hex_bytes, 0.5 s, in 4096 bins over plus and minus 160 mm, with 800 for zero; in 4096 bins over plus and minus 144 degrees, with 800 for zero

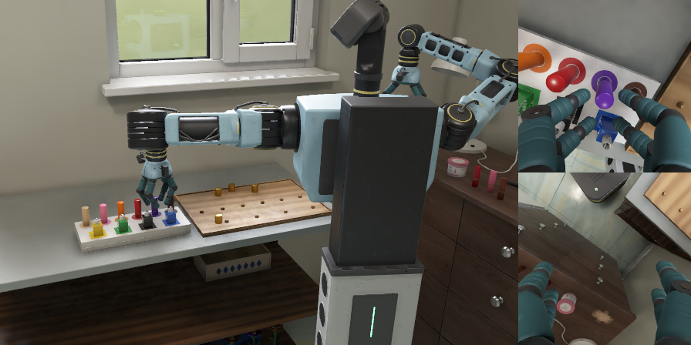R 459 430 1686, 0 100 0, -88 0 48, 112, tips 19 -66 131, 19 66 131, -19 66 131, -19 -66 131. L -279 689 1511, 0 100 0, 70 0 71, 30, tips 18 23 131, 19 -24 131, -19 -18 130, -19 18 130. Base. Camera 1552, 1 36 93, 100 -3 0

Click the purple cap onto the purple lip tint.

8008008008008008000008008008008008008008008008008008008008048077DB800800800BD28008008008008008008007EA80980081C80B800800800
